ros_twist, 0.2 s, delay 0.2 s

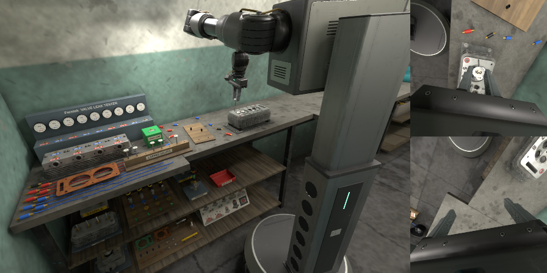R 450 -261 1102, 0 0 -100, 48 88 0, 110. L 456 174 1002, 14 4 -99, 96 25 15, 26. Base. Camera -598 597 1341, 87 -19 -45, -24 -97 -6

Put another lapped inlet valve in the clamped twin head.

right_twist: {linear: {x: 0.000, y: 0.000, z: 0.000}, angular: {x: 0.00, y: 0.00, z: 0.00}}
right_gripper: {position: 0.110}
left_twist: {linear: {x: 0.079, y: -0.206, z: 0.001}, angular: {x: 0.01, y: -0.15, z: -0.04}}
left_gripper: {position: 0.000}
cmd_vel: {linear: {x: 0.000, y: 0.000}, angular: {z: 0.00}}
